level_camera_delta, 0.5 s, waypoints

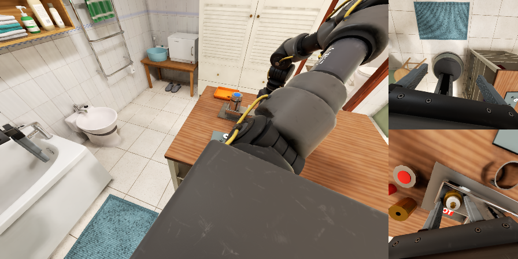R 358 468 587, 0 100 0, -97 0 -25, 48. L -354 259 121, 0 100 0, 52 0 86, 110. Base. Head -59 46. Camera 544, 0 72 70, 100 0 0

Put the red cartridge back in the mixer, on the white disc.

R533456499500471500500 L500500500 B500500500
